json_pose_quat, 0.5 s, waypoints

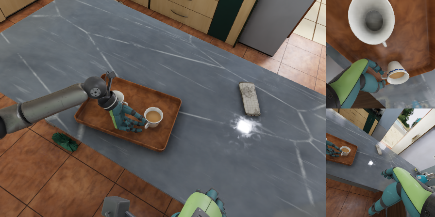R 495 -142 328, 0 0 -100, 98 21 0, 96, tips 15 -12 123, 21 106 124, 4 106 125, -13 107 122, -28 104 102. L 625 196 68, 65 -72 -24, 27 -7 96, 27, tips 15 -38 124, 21 -70 125, 4 -89 126, -9 -33 67, -19 -34 62. Camera 392 -123 791, 39 38 -84, 81 -58 11
{"right": {"position": [0.495, -0.142, 0.328], "rotation": [0.000, 0.630, 0.776, 0.000], "gripper": 0.096, "thumb": [0.015, -0.012, 0.123], "index": [0.021, 0.106, 0.124], "middle": [0.004, 0.106, 0.125], "ring": [-0.013, 0.107, 0.122], "little": [-0.028, 0.104, 0.102]}, "left": {"position": [0.625, 0.196, 0.068], "rotation": [0.592, 0.711, 0.337, 0.177], "gripper": 0.027, "thumb": [0.015, -0.038, 0.124], "index": [0.021, -0.070, 0.125], "middle": [0.004, -0.089, 0.126], "ring": [-0.009, -0.033, 0.067], "little": [-0.019, -0.034, 0.062]}}

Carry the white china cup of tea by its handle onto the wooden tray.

{"right": {"position": [0.494, -0.142, 0.328]}, "left": {"position": [0.602, 0.210, 0.126], "index": [0.022, -0.069, 0.126], "middle": [0.005, -0.089, 0.125], "little": [-0.019, -0.034, 0.063]}}
